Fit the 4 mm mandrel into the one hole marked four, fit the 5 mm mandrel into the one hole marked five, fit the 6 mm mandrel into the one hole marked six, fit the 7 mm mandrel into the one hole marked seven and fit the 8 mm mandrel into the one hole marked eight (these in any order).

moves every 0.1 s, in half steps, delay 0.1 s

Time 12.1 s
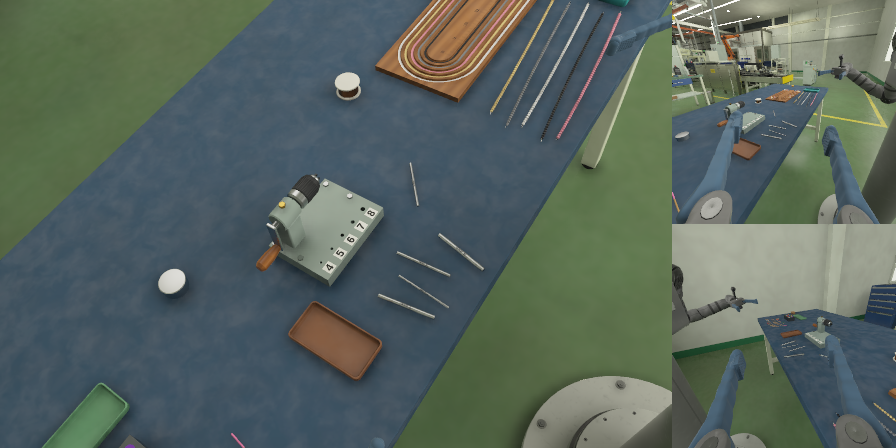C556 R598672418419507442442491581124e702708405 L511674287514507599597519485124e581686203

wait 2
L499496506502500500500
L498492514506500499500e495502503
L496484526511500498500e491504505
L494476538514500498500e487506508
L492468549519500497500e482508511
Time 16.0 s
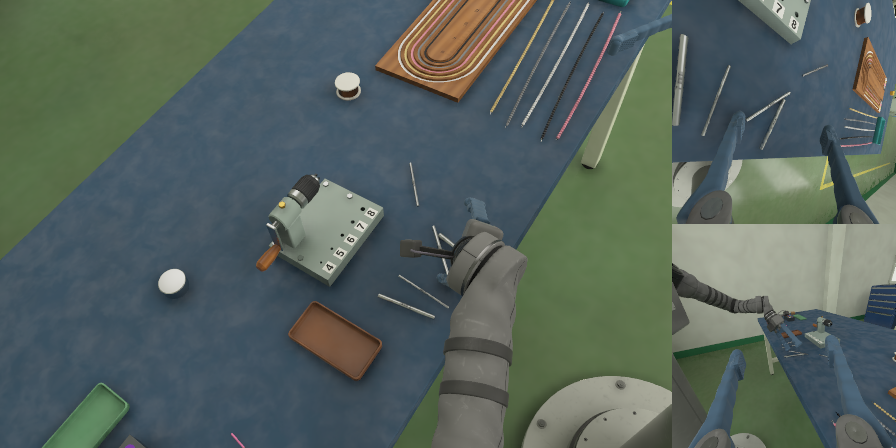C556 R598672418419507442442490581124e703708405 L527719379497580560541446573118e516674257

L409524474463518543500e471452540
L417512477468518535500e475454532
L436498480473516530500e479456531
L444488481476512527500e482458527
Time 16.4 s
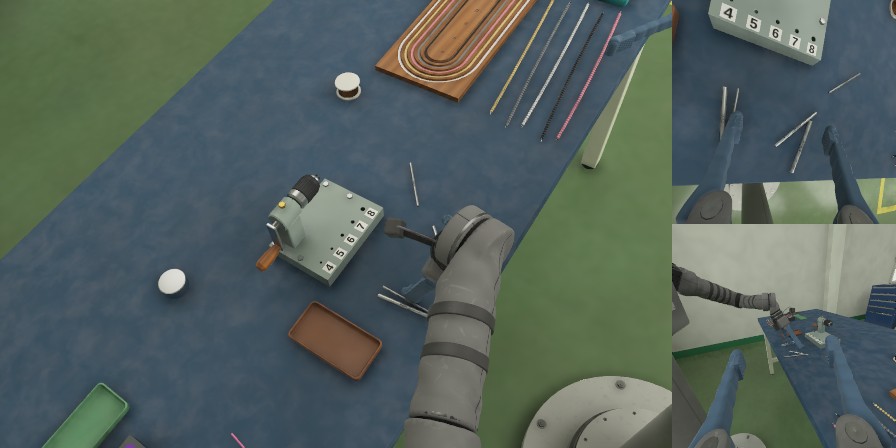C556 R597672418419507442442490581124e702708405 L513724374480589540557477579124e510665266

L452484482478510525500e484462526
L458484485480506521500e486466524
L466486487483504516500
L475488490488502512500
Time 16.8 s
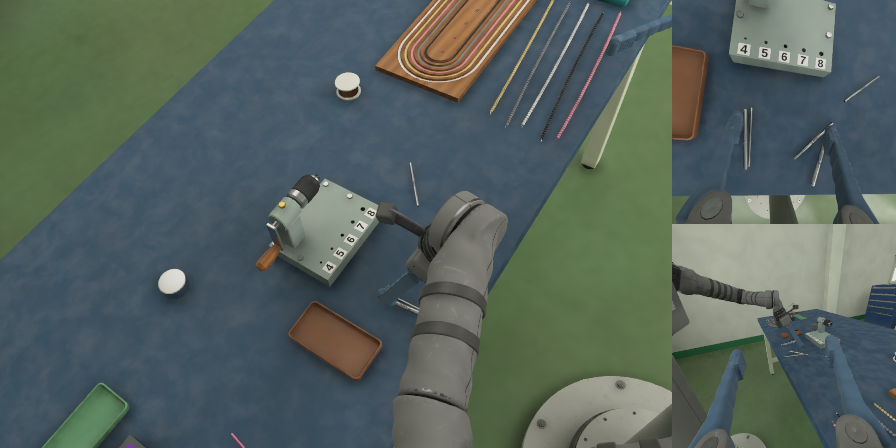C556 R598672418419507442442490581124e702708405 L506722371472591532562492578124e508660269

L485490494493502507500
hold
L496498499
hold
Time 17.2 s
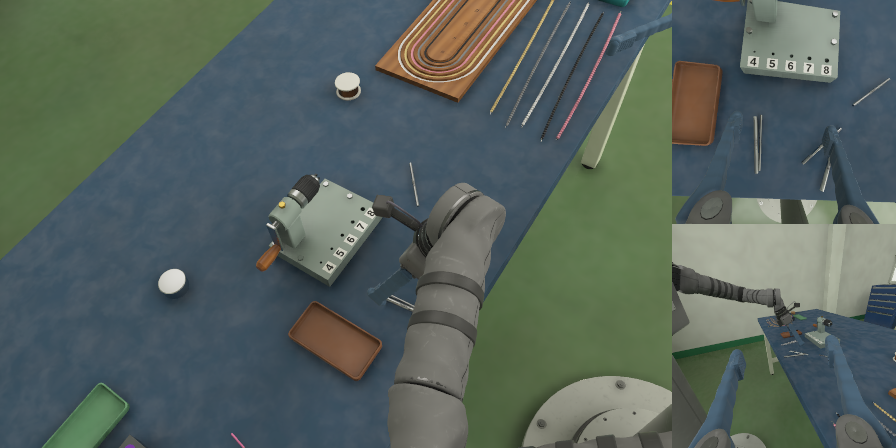C556 R598672418419507442442490581124e702708405 L503720370468591527563499577124e507658270

hold
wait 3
L517494509500502500500
L535490520498504500460
L561488536498510500460
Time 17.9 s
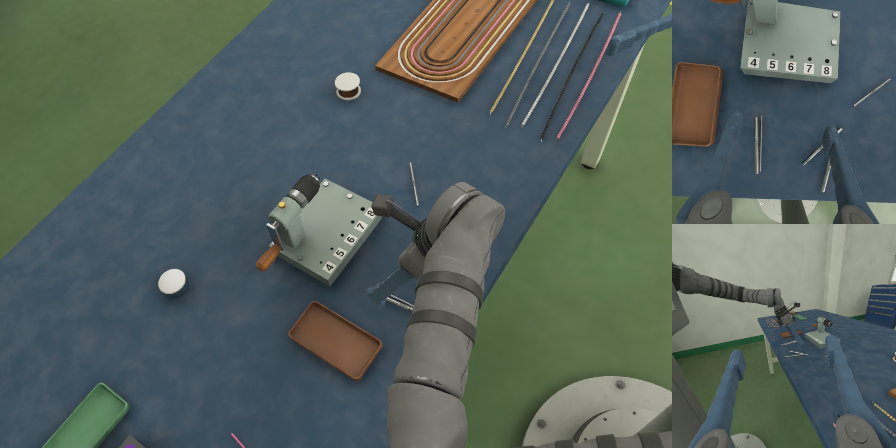C556 R598672418419507442442490581124e702708405 L503720370468591527564500577124e507658271

L580490547498516500460
L593498555500520500500
L595506555500522502460
L582512547500518500460
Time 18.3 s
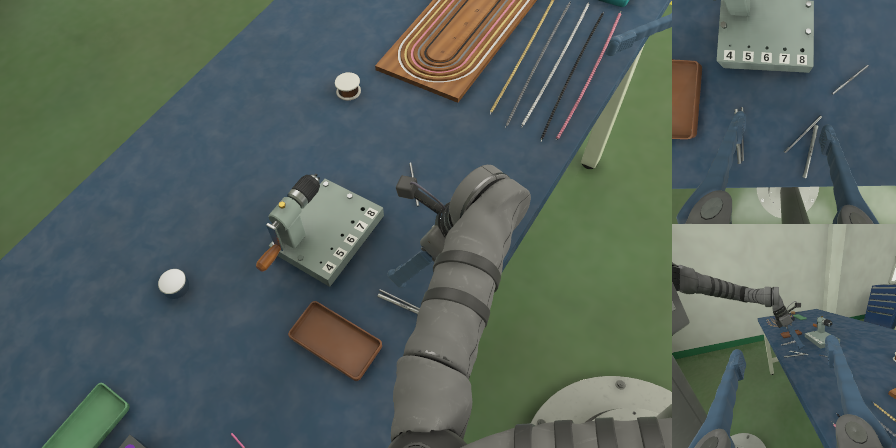C556 R598672418419507442442490581124e702708405 L515719378470591529570500572090e507659281

L563516536500512500460
L541514525500506500460
L524510514500504500460
L511506506500502500461
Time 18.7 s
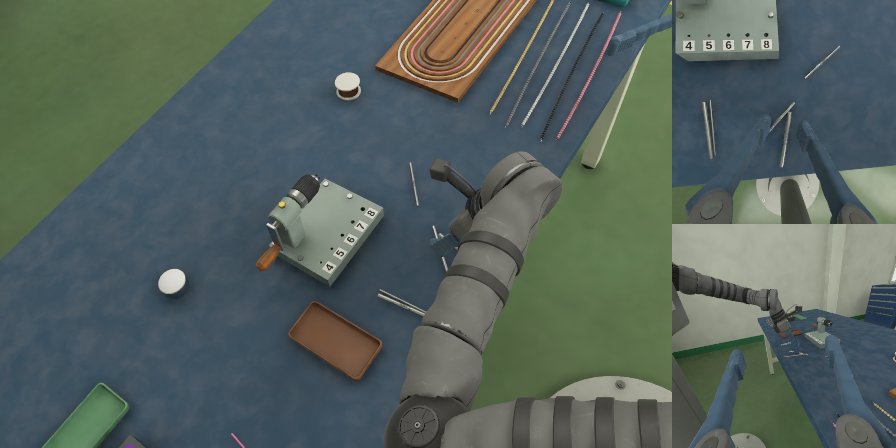C556 R598672418419507442442490581124e702708405 L524721383471591531574501567039e509660287

hold
hold
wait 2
L500504500
L500510500
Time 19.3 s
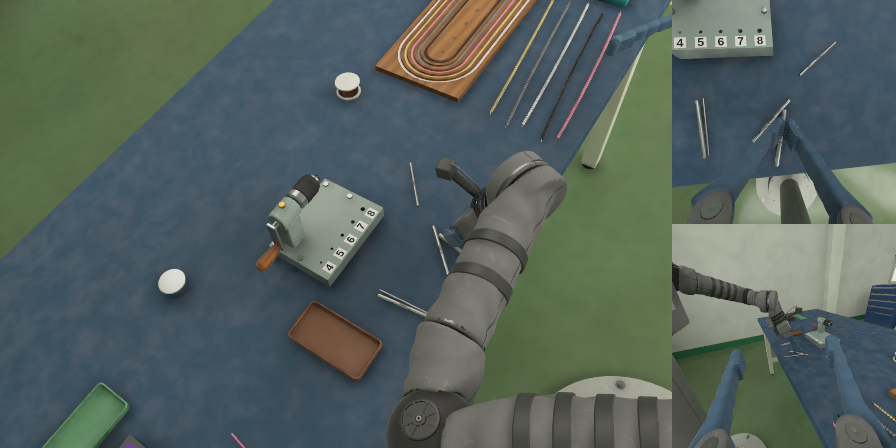C556 R598672418419507442442490581124e702708405 L526721384472591531575501567000e509661288

L500514500
L502516500
L502514500
L500514500
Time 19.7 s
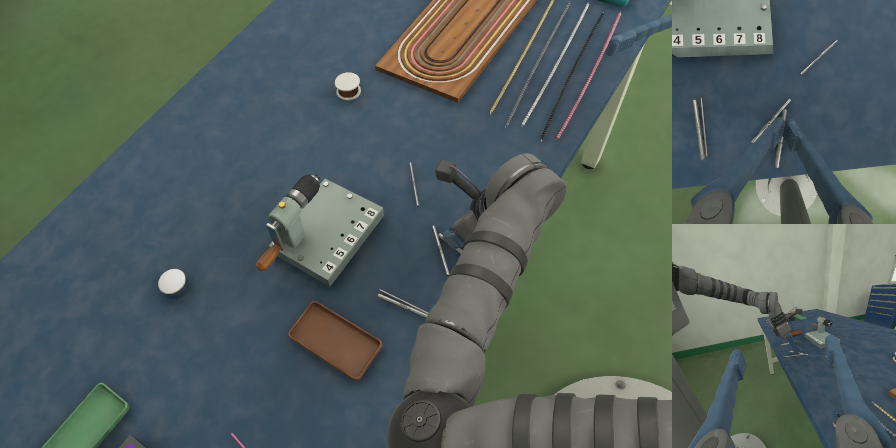C556 R598672418419507442442490581124e702708405 L526723384472591531575501567000e509662288

L500514500
L500514500
L500512500
L500512500
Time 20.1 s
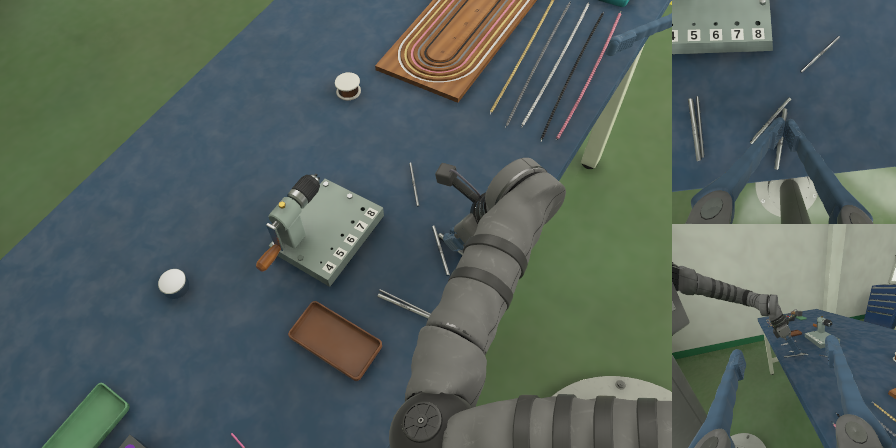C556 R598672418419507442442490581124e702708405 L526725384472591531575501567000e510663287

L500512500
L500514500
L500514500
L500500500
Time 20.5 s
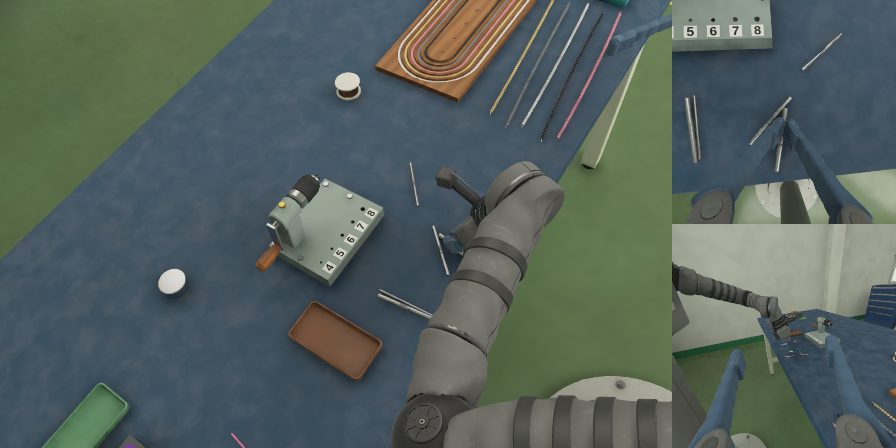C556 R598672418419507442442490581124e702708405 L526727384472591531575501567000e510664287

hold
hold
hold
hold
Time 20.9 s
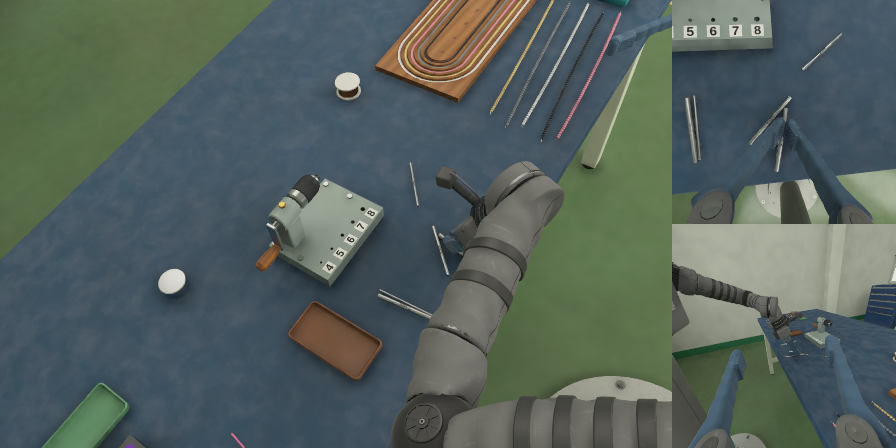C556 R598672418419507442442490581124e702708405 L526727384472591531575501566000e510664287

hold
L500502500
L500506498
L510506487
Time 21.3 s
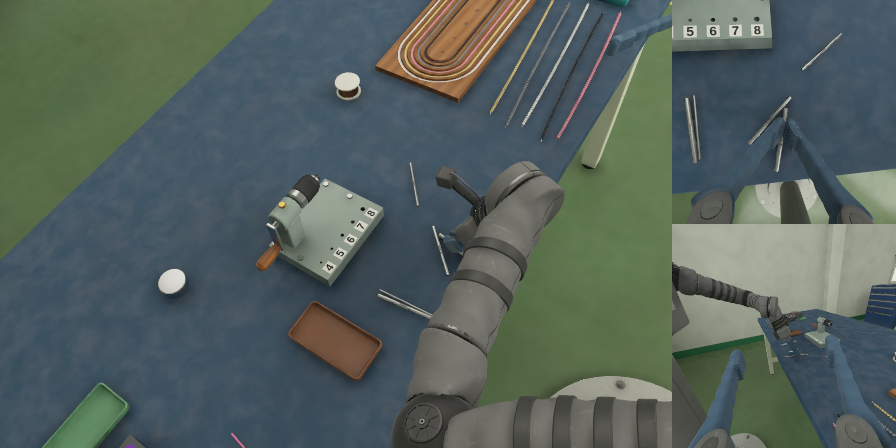C556 R598672418419507442442490581124e702708405 L526727384472591531575501567000e510664287

L522506475
L537504459
L547504449
L547504447
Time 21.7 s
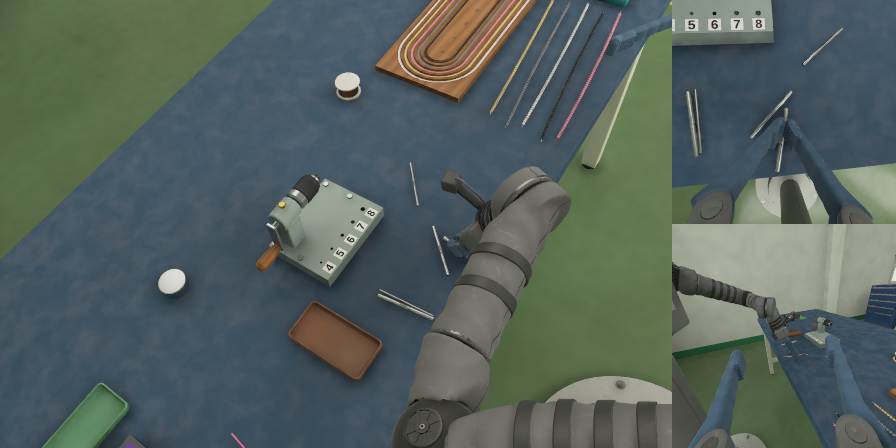C556 R598672418419507442442490581124e702708405 L528727381471591531575500567000e510664286

L542504454
L527504468
L517504482
L507504491
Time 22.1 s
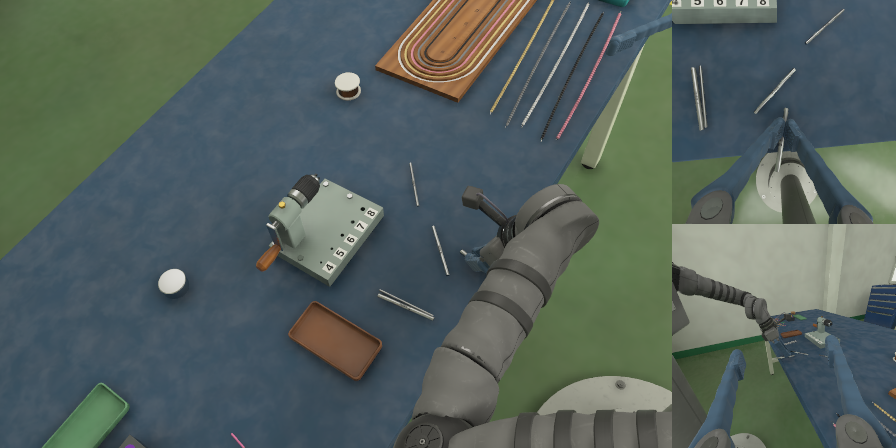C556 R598672418419507442442490581124e702708405 L535727374471590532575500566000e510665282

hold
hold
hold
L500500498500500500511
L503496494
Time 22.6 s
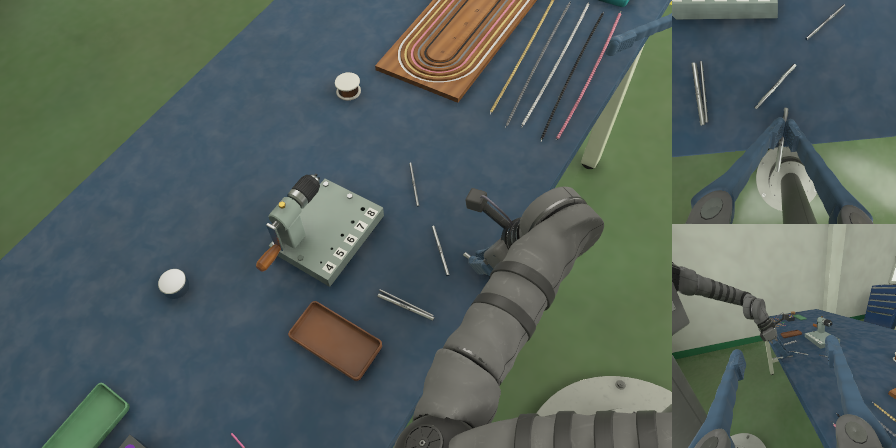C556 R598672418419507442442490581124e702708405 L535727373471591531575500567000e510665282

L513494484502500500500
L527496472504498503500
L539498460505498505500
L546504453507498505500
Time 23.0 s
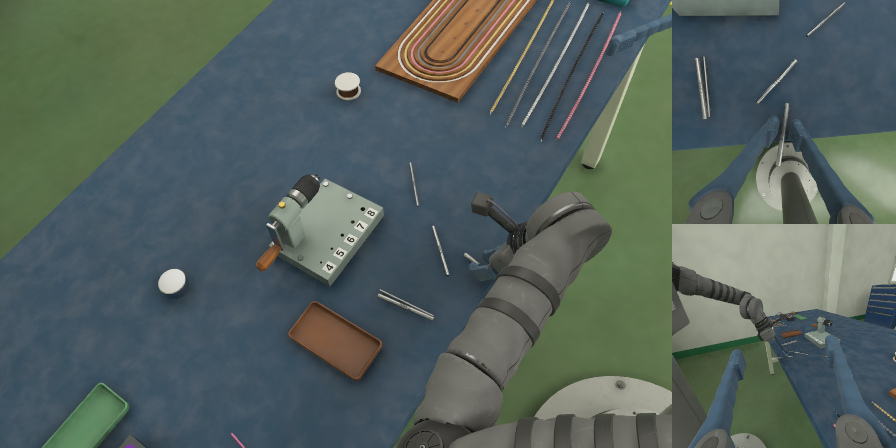C556 R598672418419507442442490581124e702708405 L538726370471590532574500567017e510665281

L536512461
L527522472
L514520486
L507514493
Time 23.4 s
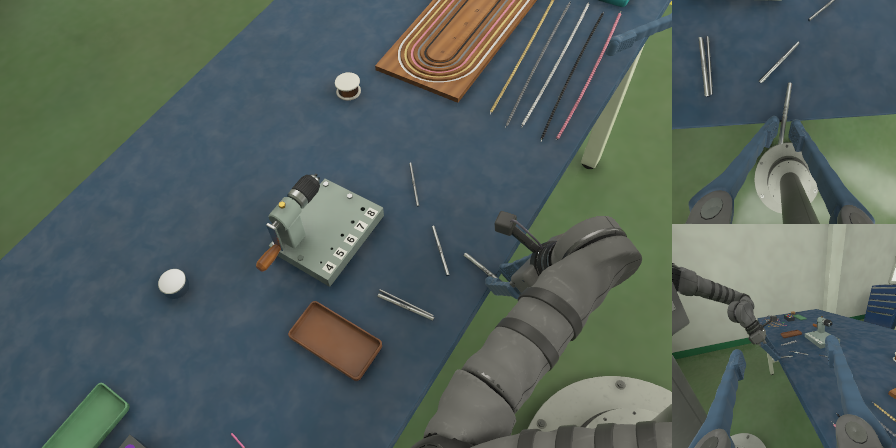C556 R598672418419507442442490581124e702708405 L543728365469588535574500567017e511668277

hold
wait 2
L500500500500500502483
hold
L500500500
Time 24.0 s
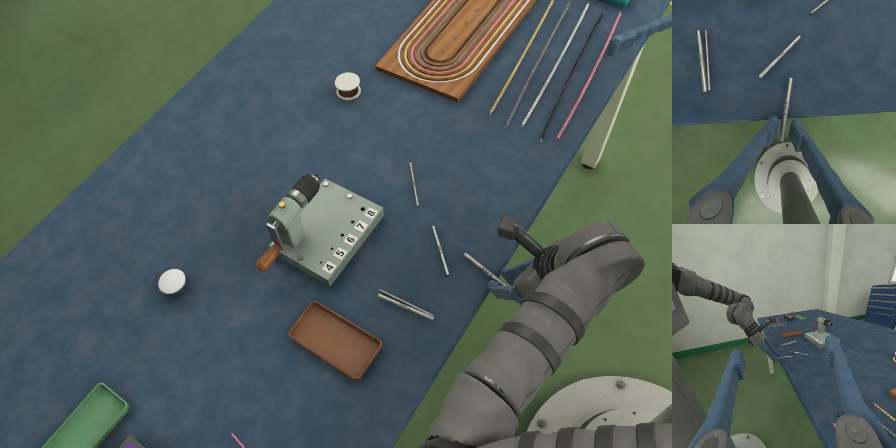C556 R598672418419507442442490581124e702708405 L544729364469589534574500567017e511669277

L500500500500500500500
hold
hold
hold
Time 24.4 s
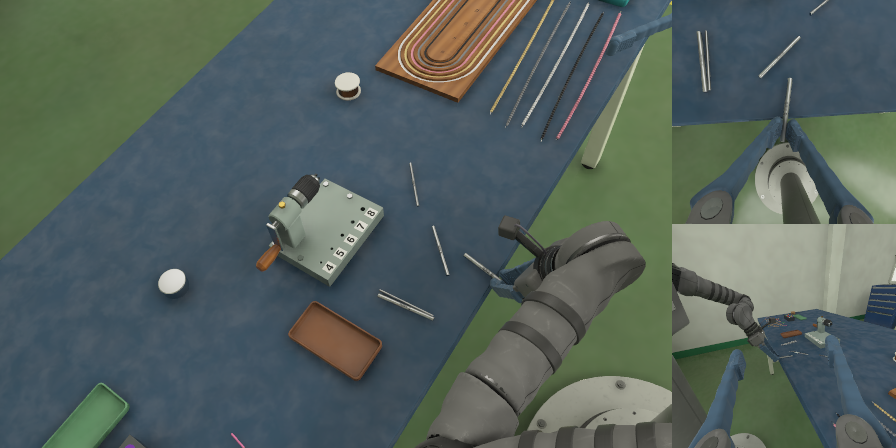C556 R598672418419507442442490581124e702708405 L544730364468588534574500567006e512669277

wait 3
L489476506500498500500
L477452515504492499500
L461432526515468492500
L450426533528440486500
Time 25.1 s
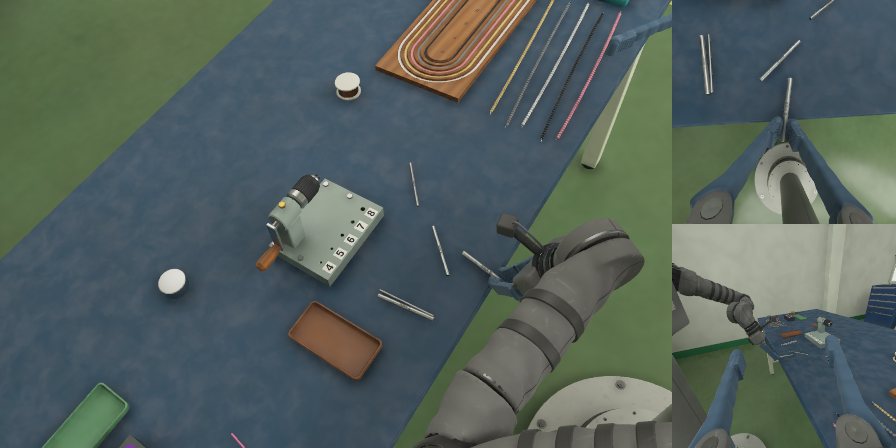C556 R598672418419507442442490581124e702708405 L542727365468588535573500568006e511668278

L445430538544412479500
L443438540557396474500
L445444540565388470500
L443448538570386468500
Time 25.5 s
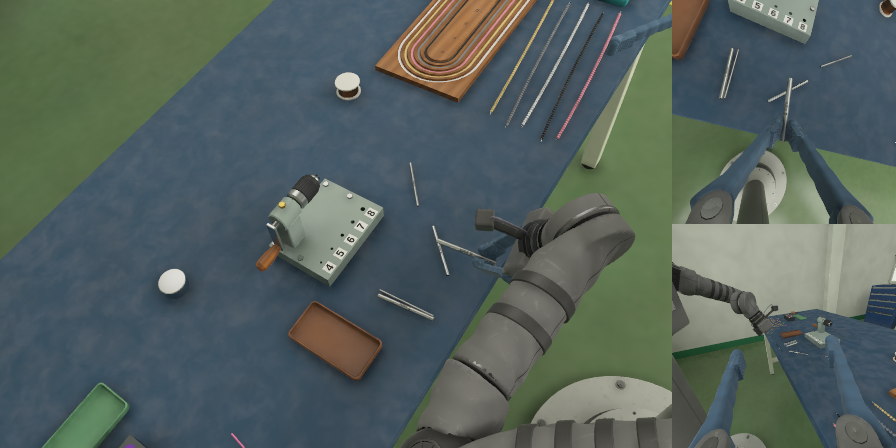C556 R598672418419507442442490581124e702708405 L535716370463585537542480588006e510665279

L443450538574386465500e522544503
L443452538577390463500
L443454538581392462500
L441456537583396462500
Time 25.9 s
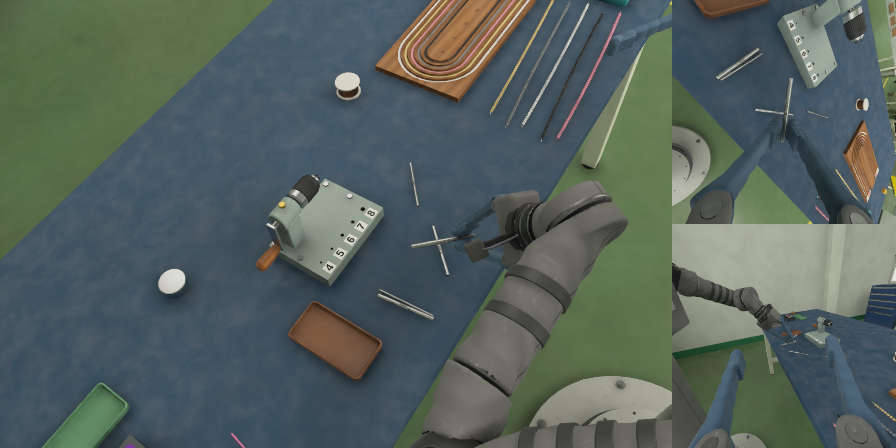C556 R598672418419507442442490581124e702708405 L526708376453577542481444581006e512671279

L439460539585398461500
L439462541589402459500
L437466541592404458500
L437468541596408456500
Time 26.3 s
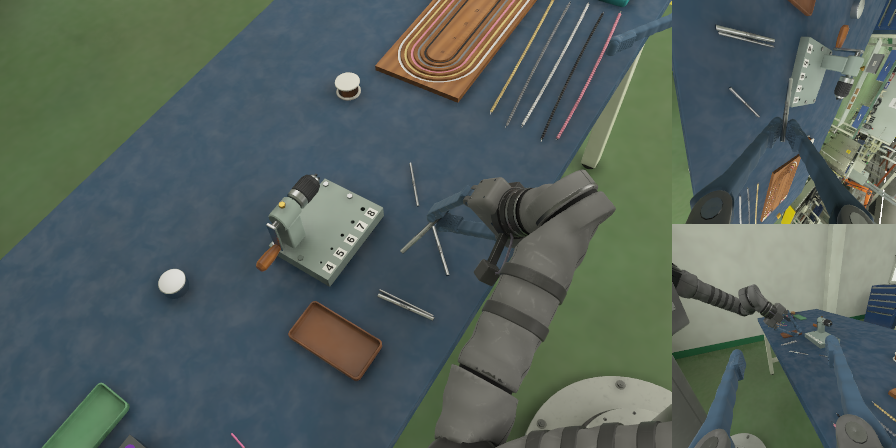C556 R598672418419507442442490581124e702708405 L517702382443568546436428528006e517679281

L437472541598412457500e549564512
L435476542602416455500e550560514
L432478546604420456500e552556516
L427482549602426455500e551552522
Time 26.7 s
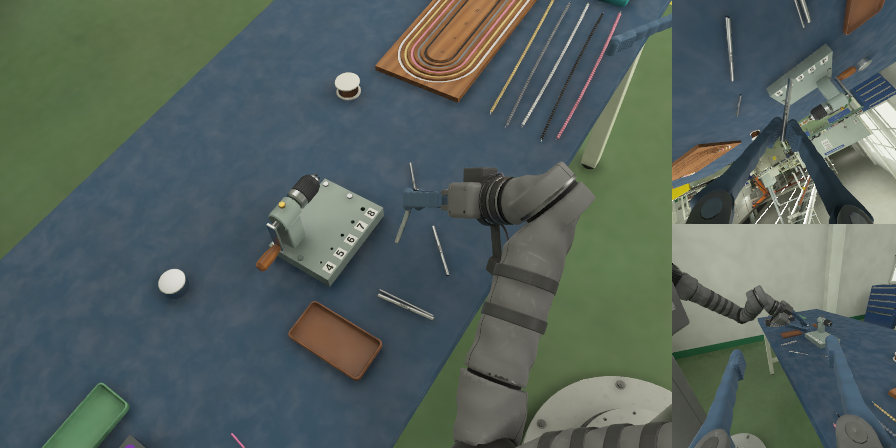C556 R598672418419507442442490581124e702708405 L507698389435558549424449460006e525689283

L418496556583442464500e534532526
L411514561560460477500e514510527
L421528554534478487500
L441532543
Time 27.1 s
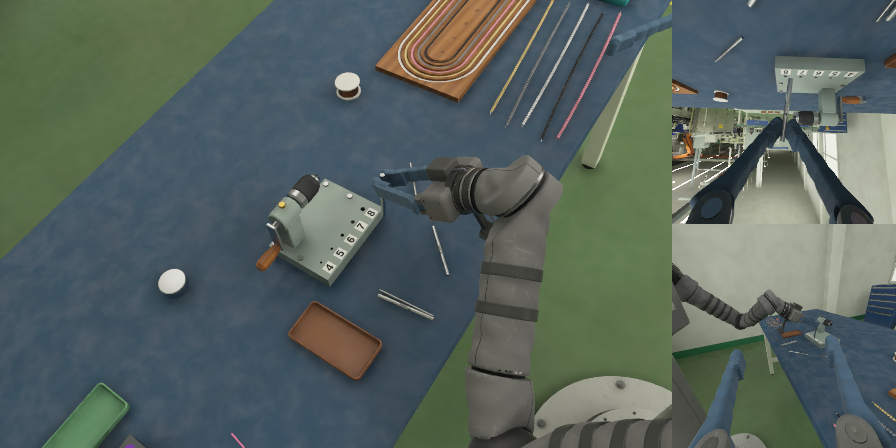C556 R598672418419507442442490581124e702708405 L495696397429549550439492421006e531695287

L463526527
L479518515
hold
hold
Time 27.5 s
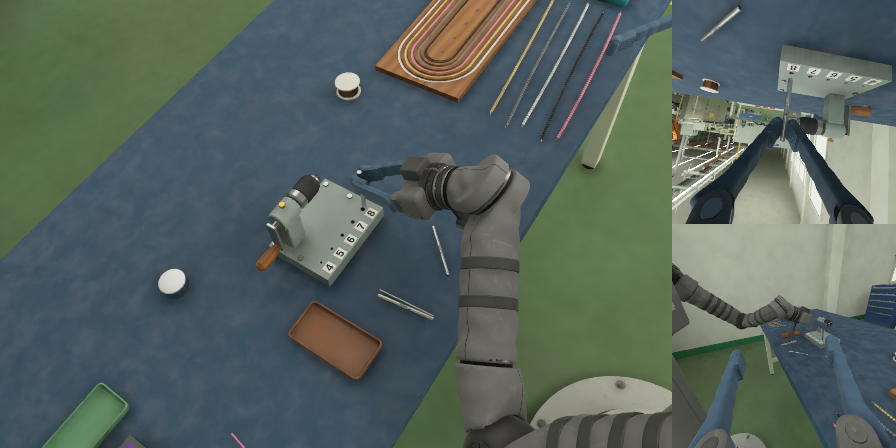C556 R598672418419507442442490581124e702708405 L487701402428547550443500418006e530694289

hold
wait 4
L500502500
L500506500502500502500
L500510500
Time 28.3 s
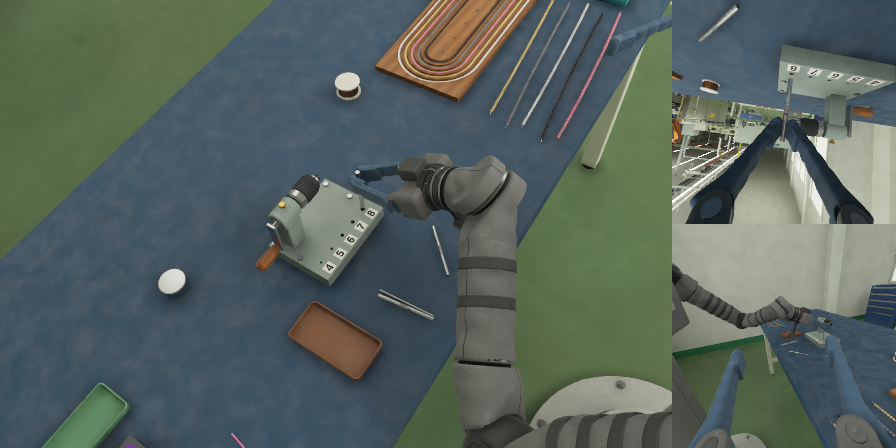C556 R598672418419507442442490581124e702708405 L487701402428547551442499418006e530694289

L500510500
L500508500
L500508500
L500508500
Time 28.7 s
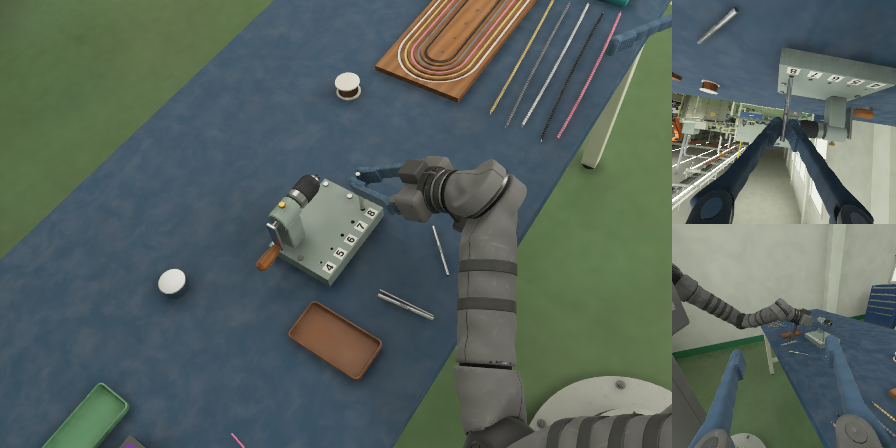C556 R598672418419507442442490581124e702708405 L487703402427546551442499418006e530694289

L500508500
L500510500
L500512500
L500514500
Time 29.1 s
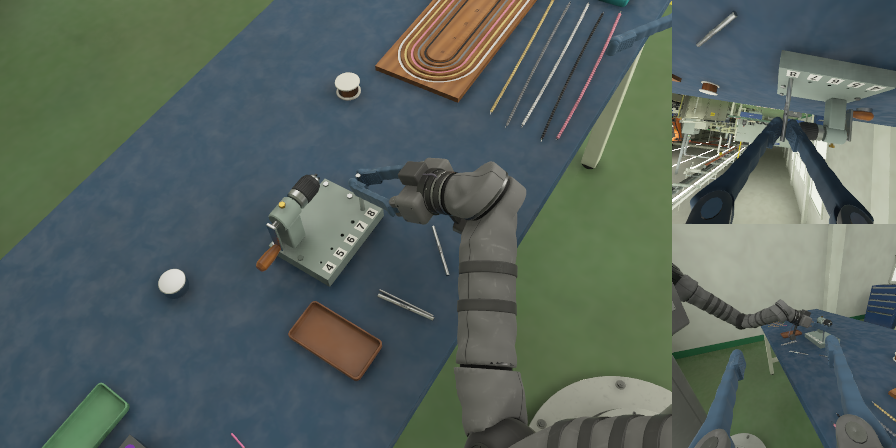C556 R598672418419507442442490581124e702708405 L487704402427546551442499418006e530695288

L500514500
L500516500
L500516500
L500516500
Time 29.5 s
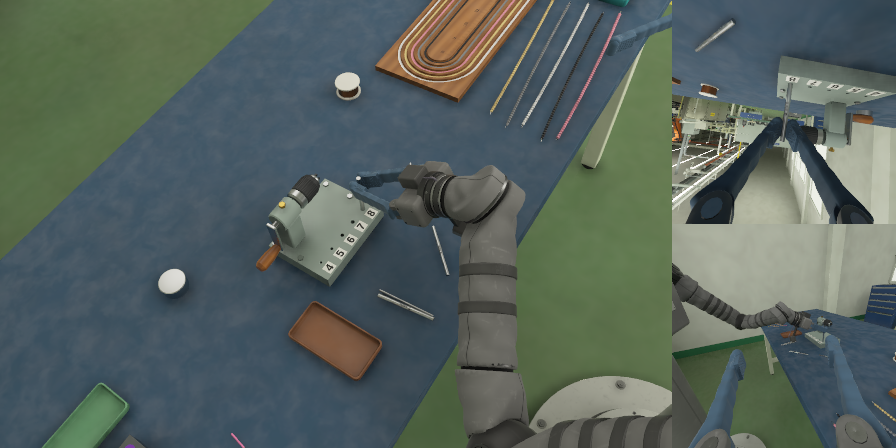C556 R598672418419507442442490581124e702708405 L487706402427546551442499418006e531695288

L500514500
L500512500
hold
hold
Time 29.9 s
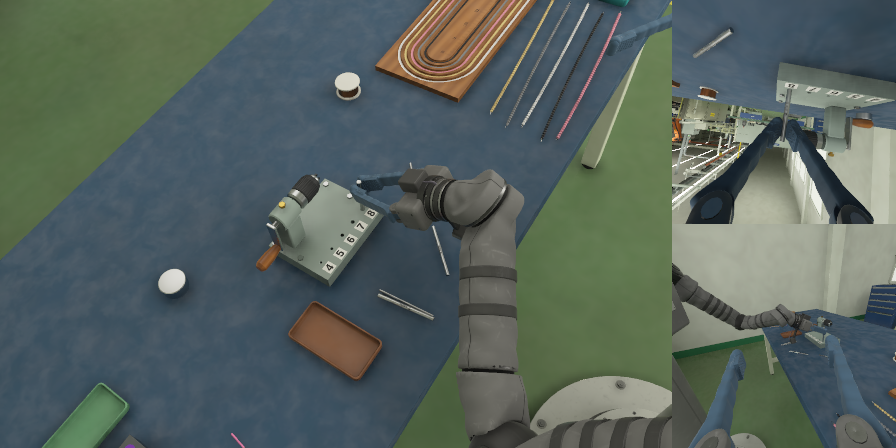C556 R598672418419507442442490581124e702708405 L487708402427546551442499418006e531696288

hold
L500504500500500500510
L500504500500500500508
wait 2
L500502500
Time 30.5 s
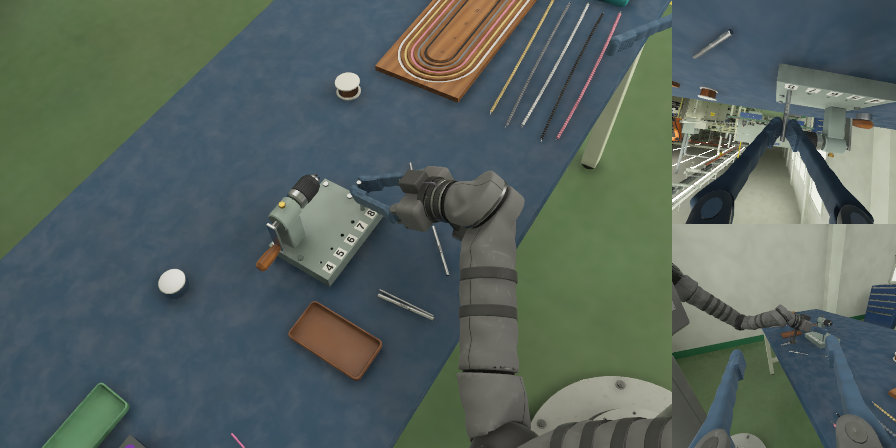C556 R598672418419507442442490581124e702708405 L487709402427546551442499418014e532696287

hold
L503496496
L516486486e498500489
L533474471496502501500
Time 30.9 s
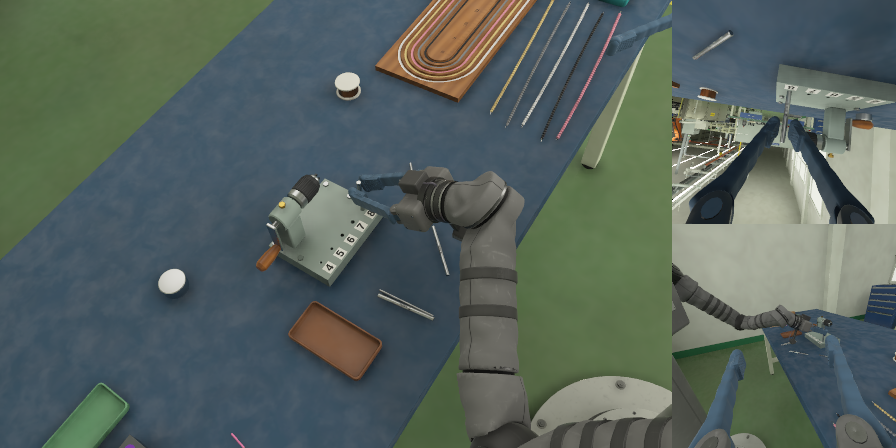C556 R598672418419507442442490581124e702708405 L487709402427546551442499418014e532696287

L546466455476514508500
L547462443451528519500
L540468439425544529500e452454470
L530476440407556536497e439434474
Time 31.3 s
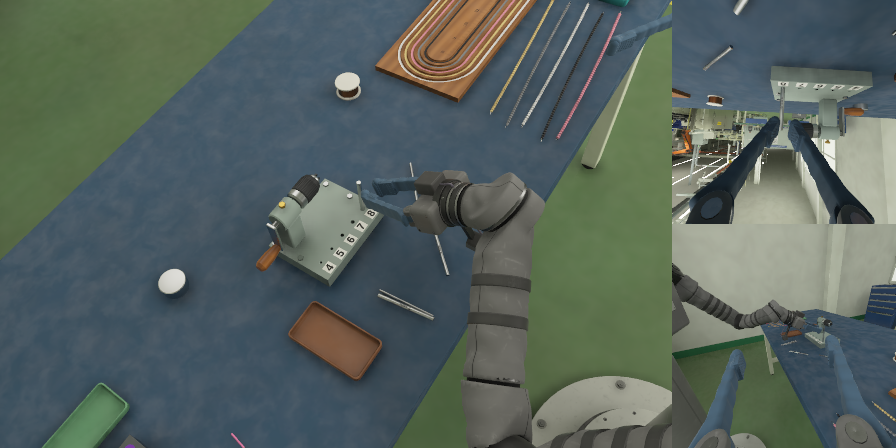C556 R598672418419507442442490581124e702708405 L493704395429549550436486424014e530696284

L520486440399566539500e431420473
L514494439397572538495e432414471
L508502438397578536500
L505508440397582534500
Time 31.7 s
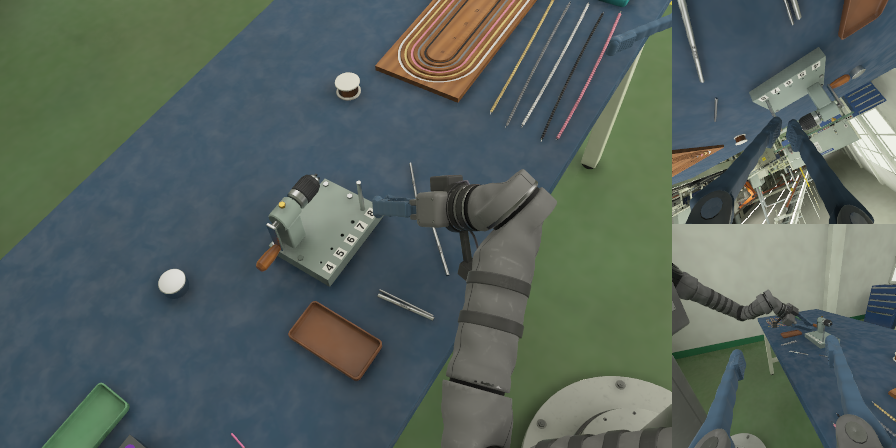C556 R598672418419507442442490581124e702708405 L497701387434560546425442468009e521685279

L503516440400586533500
L503522442402588531500
L503528444407592528500
L504532446409594526491
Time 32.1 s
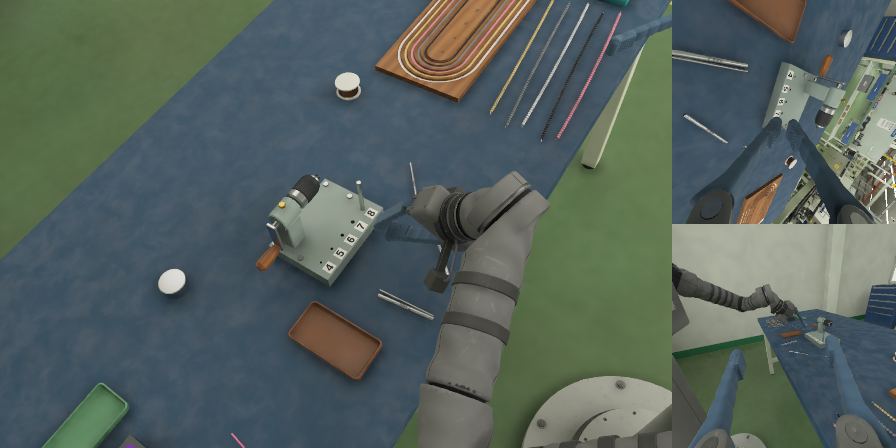C556 R598672418419507442442490581124e702708405 L498704378441571539438430535009e513672274

L504536448411598523500
L504540450414602521500
L503542454418604518500
L503544456423606516500
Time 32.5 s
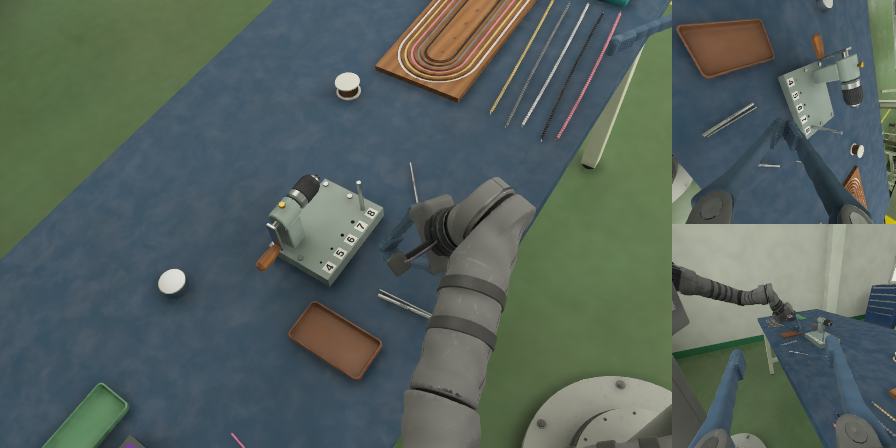C556 R598672418419507442442490581124e702708405 L498709370450581531479454586000e509663270

L505546456427604511500
L505546456436598510500
L503546456450578506500
L502542460467554503500
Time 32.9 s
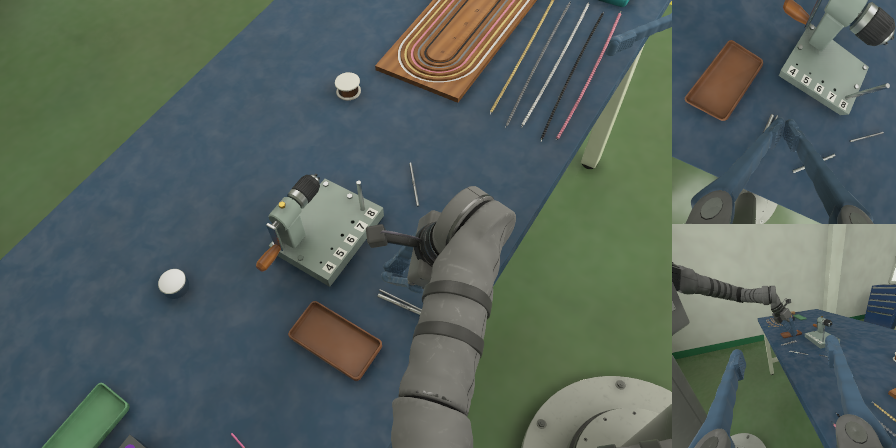C556 R598672418419507442442490581124e702708405 L499717362460589523536492593000e508658266

L501534468482532501500
L501522480
hold
L501504496
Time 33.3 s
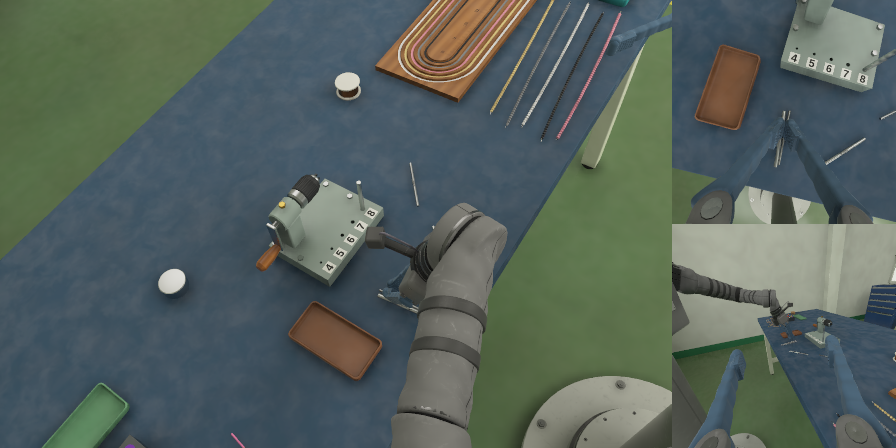C556 R598672418419507442442490581124e702708405 L499721358463590521548500588000e508658263

hold
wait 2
L500510500
L500520500
L500528500
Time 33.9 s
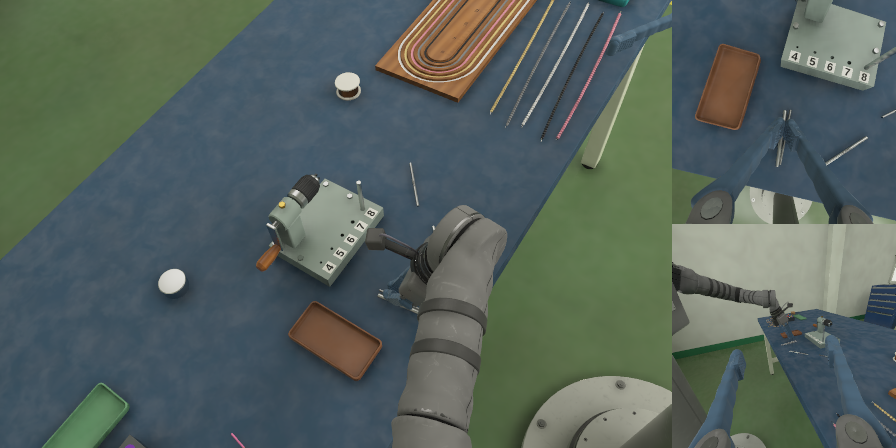C556 R598672418419507442442490581124e702708405 L499722358463590521548500587000e508658262

L500530500
L500526500
L500522498
L510516485
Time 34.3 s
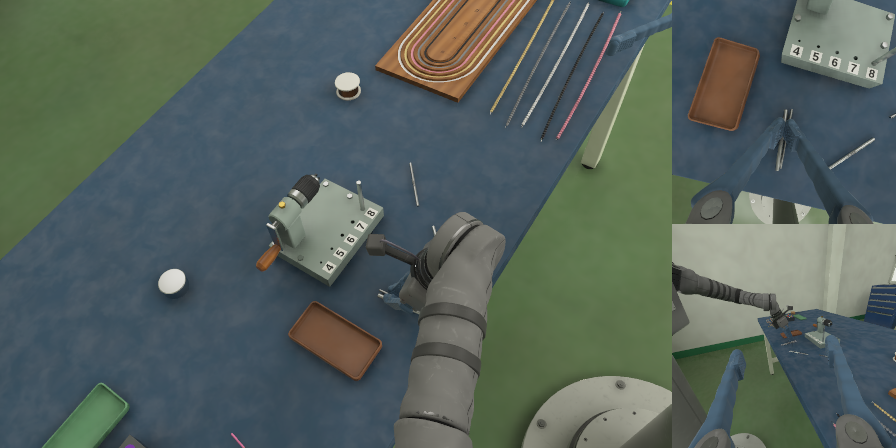C556 R598672418419507442442490581124e702708405 L499726358463590521548500588000e509660263

L521510471
L534506453
L544506438
L551506431
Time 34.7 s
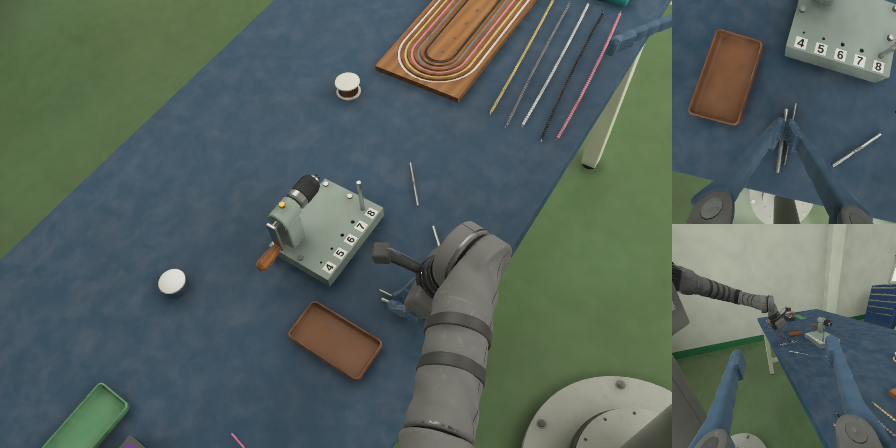C556 R598672418419507442442490581124e702708405 L501727355462590521548500587000e510661260

L552506429
L547506434
L539506445
L526506464
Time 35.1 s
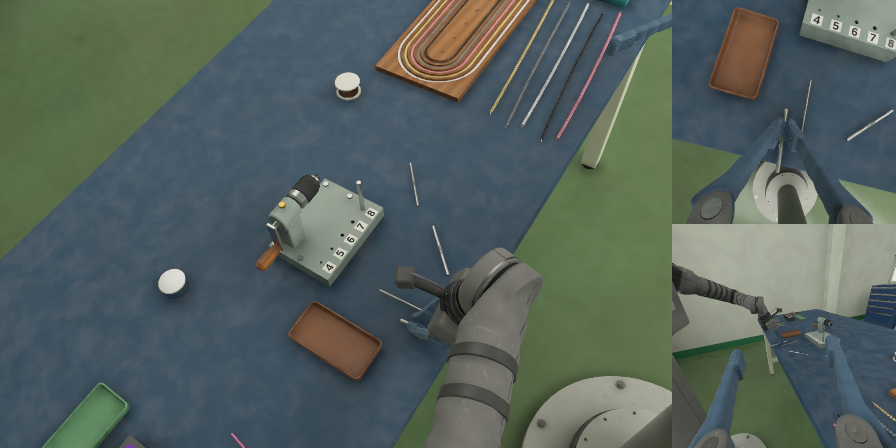C556 R598672418419507442442490581124e702708405 L509727345462590522548499587000e512660251

L516506478
hold
hold
hold
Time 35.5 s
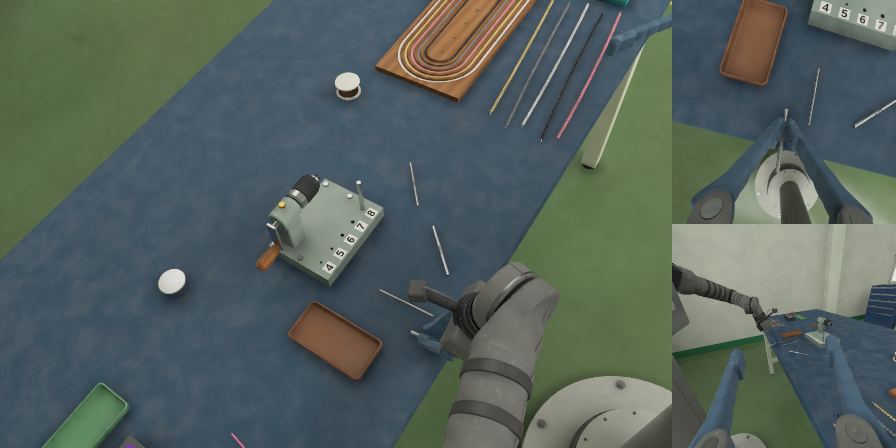C556 R598672418419507442442490581124e702708405 L512727341462590521548500587000e512660247

hold
L502500498498500500510
L505496497
L518496491500500500500
L533496481502500502500
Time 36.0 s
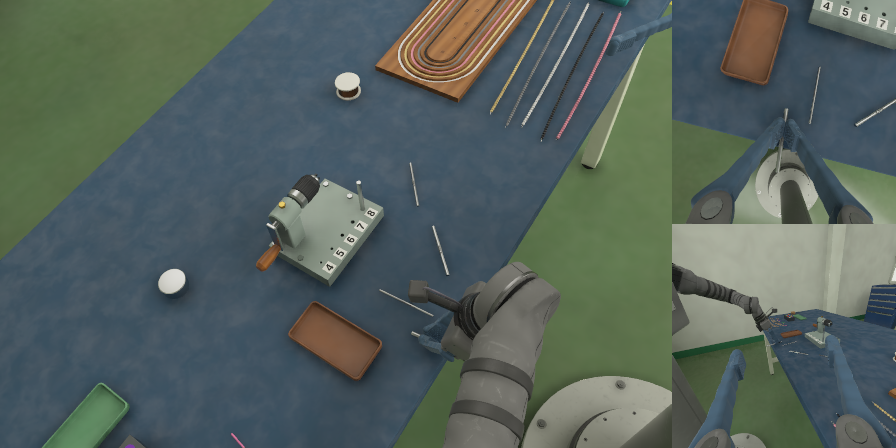C556 R598672418419507442442490581124e702708405 L512727340463590521548500588000e512660248

L549498471503500507500
L556502468505502509500
L548512475
L533522483
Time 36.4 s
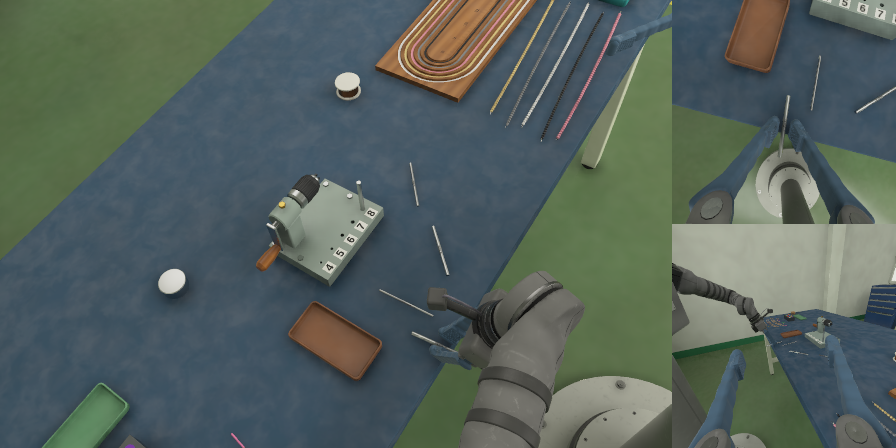C556 R598672418419507442442490581124e702708405 L518727337460589522549500587016e513661245

L518522491
hold
hold
hold
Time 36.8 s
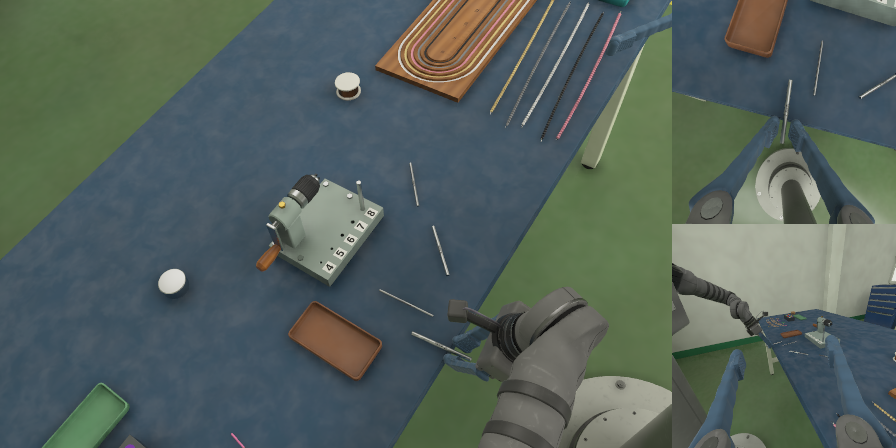C556 R598672418419507442442490581124e702708405 L522730335459588523549500587016e515663244

hold
L500500500500500500484
hold
hold
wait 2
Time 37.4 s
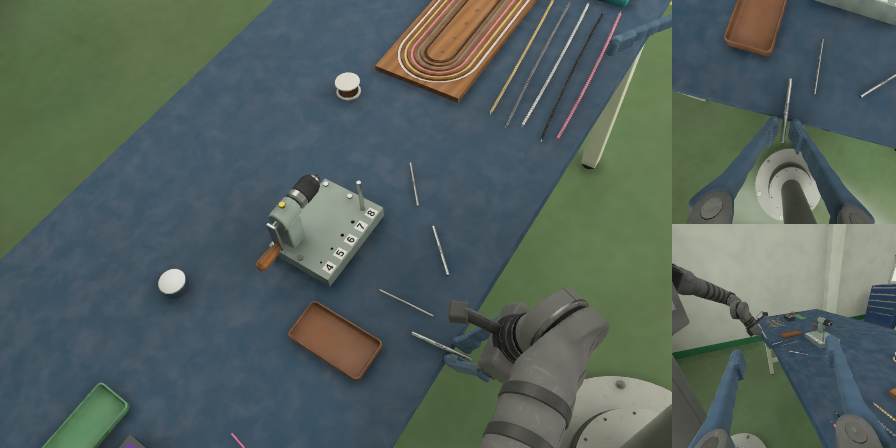C556 R598672418419507442442490581124e702708405 L523730335459588523549500587016e515663244

hold
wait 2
L492476513500498500500
L484450526504492499500
L472428548521468497500
